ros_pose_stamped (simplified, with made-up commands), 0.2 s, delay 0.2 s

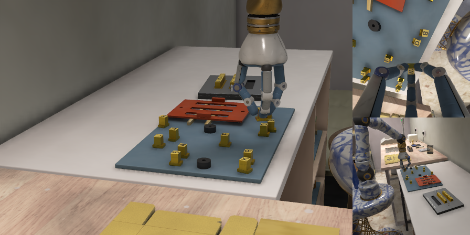R 352 178 81, 0 0 -100, -99 15 0, 12, tips 0 -15 146, 13 7 146, -11 6 145. Base. Camera 165 1185 395, 32 -90 -31, -94 -33 -3
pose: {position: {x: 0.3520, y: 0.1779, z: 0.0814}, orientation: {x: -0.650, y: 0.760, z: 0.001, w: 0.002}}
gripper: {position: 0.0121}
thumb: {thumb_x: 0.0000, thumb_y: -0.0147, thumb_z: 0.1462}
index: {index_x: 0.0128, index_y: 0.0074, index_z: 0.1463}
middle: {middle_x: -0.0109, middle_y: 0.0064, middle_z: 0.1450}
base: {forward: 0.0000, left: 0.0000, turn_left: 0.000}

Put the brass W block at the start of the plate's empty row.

pose: {position: {x: 0.3715, y: 0.1077, z: 0.0830}, orientation: {x: -0.391, y: 0.920, z: 0.000, w: 0.000}}
gripper: {position: 0.0000}
thumb: {thumb_x: 0.0000, thumb_y: -0.0073, thumb_z: 0.1427}
index: {index_x: 0.0048, index_y: -0.0011, index_z: 0.1413}
middle: {middle_x: -0.0045, middle_y: 0.0022, middle_z: 0.1411}
base: {forward: 0.0000, left: 0.0001, turn_left: 0.000}
